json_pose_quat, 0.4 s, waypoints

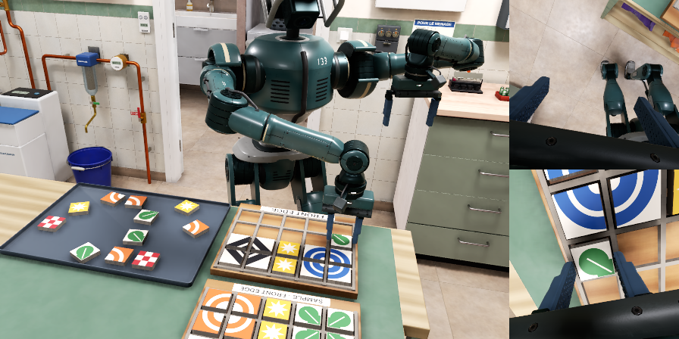R 512 -20 43, 0 -1 -100, -46 -89 0, 50. L 320 241 244, 0 1 -100, -22 -98 0, 110. Base. Camera 1247 -456 640, -85 25 -46, 26 96 3
{"right": {"position": [0.512, -0.020, 0.043], "rotation": [0.002, 0.972, -0.236, 0.003], "gripper": 0.050}, "left": {"position": [0.320, 0.241, 0.244], "rotation": [0.002, -0.994, 0.109, 0.002], "gripper": 0.110}, "base": [0.000, 0.000, 0.000]}

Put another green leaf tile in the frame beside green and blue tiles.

{"right": {"position": [0.445, -0.152, 0.064], "rotation": [0.002, 0.970, -0.244, 0.005]}, "left": {"position": [0.319, 0.241, 0.245]}}
